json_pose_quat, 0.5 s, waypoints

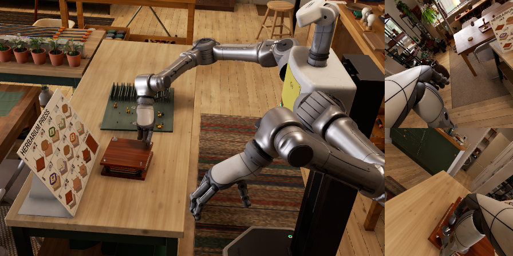R 625 -85 71, 0 0 -100, -2 100 0, 15, tips 16 29 122, 17 73 124, 7 47 80, -11 43 71. L 403 615 408, 0 -1 -100, -97 -26 0, 104, tips 9 10 133, 25 -112 135, 6 -113 135, -11 -113 131. Base. Camera 507 1358 1107, -3 -83 -55, -100 0 6
{"right": {"position": [0.625, -0.085, 0.071], "rotation": [0.000, 0.008, -1.000, 0.000], "gripper": 0.015, "thumb": [0.016, 0.029, 0.122], "index": [0.017, 0.073, 0.124], "middle": [0.007, 0.047, 0.080], "ring": [-0.011, 0.043, 0.071]}, "left": {"position": [0.403, 0.615, 0.408], "rotation": [0.002, 0.794, -0.608, 0.001], "gripper": 0.104, "thumb": [0.009, 0.010, 0.133], "index": [0.025, -0.112, 0.135], "middle": [0.006, -0.113, 0.135], "ring": [-0.011, -0.113, 0.131]}, "base": [0.000, 0.000, 0.000]}

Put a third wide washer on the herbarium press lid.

{"right": {"position": [0.641, -0.125, 0.125], "rotation": [-0.002, 0.006, -1.000, -0.002], "index": [0.017, 0.072, 0.124]}, "left": {"rotation": [0.002, 0.791, -0.611, 0.001]}}
